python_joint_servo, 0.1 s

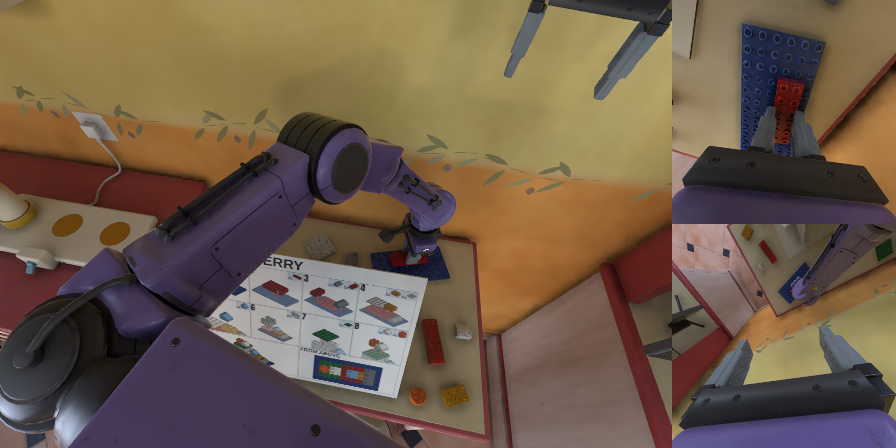R joints 139 -11 27 38 35 -126 70, 562 -40 530, 0 0 -100, 0 100 0, 94. L joints 102 -13 19 65 -13 -47 -7, 547 42 37, 1 1 -100, 83 56 1, 25. Torso joints 833. Base. Camera 108 33 738, 51 26 -82, 46 -89 0
right.servo_j([2.430, -0.201, 0.464, 0.656, 0.615, -2.199, 1.223])
right.gripper.move(0.094)
left.servo_j([1.786, -0.232, 0.328, 1.131, -0.231, -0.817, -0.115])
left.gripper.move(0.025)
torso.move(0.833)
base.move(0.000, 0.000, 0.000)

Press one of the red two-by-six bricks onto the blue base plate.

right.servo_j([2.395, -0.210, 0.464, 0.599, 0.631, -2.239, 1.244])
left.servo_j([1.743, -0.232, 0.324, 1.089, -0.231, -0.824, -0.124])
left.gripper.move(0.014)
torso.move(0.832)
